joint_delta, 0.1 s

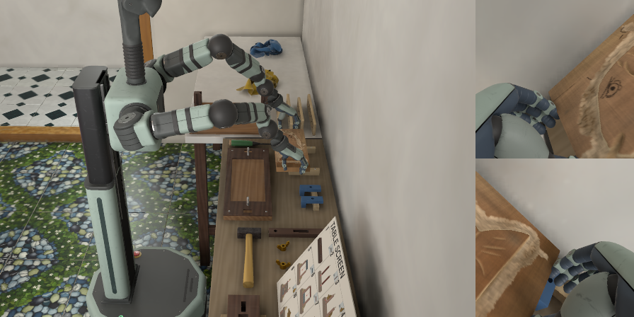R joints 108 8 57 81 51 14 -9, 608 -38 96, 1 8 -100, 100 -9 0, 44, tips 11 11 104, 17 68 105, 3 68 105, -10 68 102. L joints 122 -11 -28 93 -29 8 17, 606 254 98, 1 -10 -100, -100 -10 0, 44, tips 11 -11 104, 17 -68 105, 3 -67 105, -10 -69 102. Torso joints 717. Base. Camera 431 -1702 1217, -1 84 -54, 100 2 0

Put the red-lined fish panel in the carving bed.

R535572504666518559561501t511499500i503499500m500500500r500500500 L571477580637547560470501t510502500i505502500m500501500r500500500 B500500500
